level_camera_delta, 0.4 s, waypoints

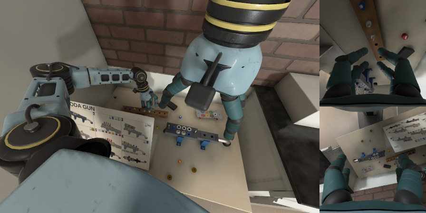R 72 181 128, 0 100 0, -86 0 50, 112, tips 19 -66 131, 19 66 131, -19 66 131, -19 -66 131. L -49 556 420, 25 96 -14, 47 0 88, 19, tips 19 18 131, 19 -18 131, -19 -17 131, -19 17 131. Base. Camera 1496, 0 80 60, 100 0 0

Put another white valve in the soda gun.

R500500500 L495554503501502501499t500500500i500500500m500500500r500500500 B500500500
